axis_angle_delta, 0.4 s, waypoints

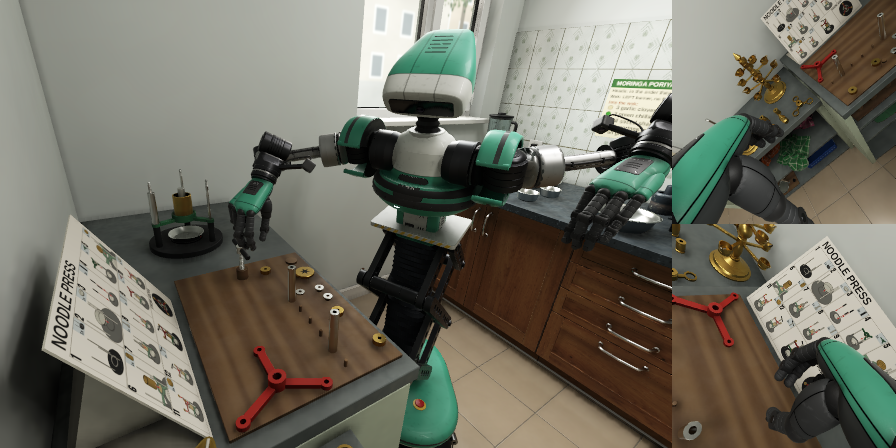R 528 -191 194, 0 -1 -100, 98 18 0, 32, tips 15 24 124, 24 70 125, 7 70 126, -10 40 66, -22 39 59. L 322 411 321, 1 0 -100, -87 50 -1, 96, tips 15 12 123, 21 -106 124, 4 -106 125, -13 -107 122, -28 -104 102. Base. Camera 1003 339 539, -77 -51 -39, -57 82 5

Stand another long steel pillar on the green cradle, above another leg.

right position: 0.3 15.5 -3.1; rotation: 0.03 -0.02 1.00 6.9; gripper: 3.1; thumb: 0.0 0.0 0.0; index: 0.0 0.0 0.0; middle: 0.0 0.0 0.0; ring: 0.0 0.0 -0.1; little: 0.0 -0.1 0.0
left position: 0.0 0.0 0.0; rotation: -0.97 0.20 -0.16 0.1
base: 0.0 0.0 0.0
